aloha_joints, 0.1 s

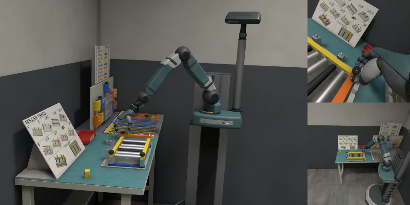R joints 59 33 110 -3 24, 388 -489 94, 26 5 -96, 21 -98 0, 36, tips 15 21 124, 24 72 125, 6 72 125. Torso joints 645. Base. Camera 2132 36 628, -96 -19 -19, -20 98 4
[1.026, 0.576, 1.927, -0.057, 0.426, 0.37, 0.015, 0.021, 0.124, 0.024, 0.072, 0.125, 0.006, 0.072, 0.125, 0.645, 0.000, 0.000, 0.000]

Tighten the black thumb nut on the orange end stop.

[1.020, 0.577, 1.916, -0.044, 0.307, 0.37, 0.015, 0.022, 0.124, 0.024, 0.072, 0.125, 0.005, 0.071, 0.125, 0.645, 0.000, 0.000, 0.000]
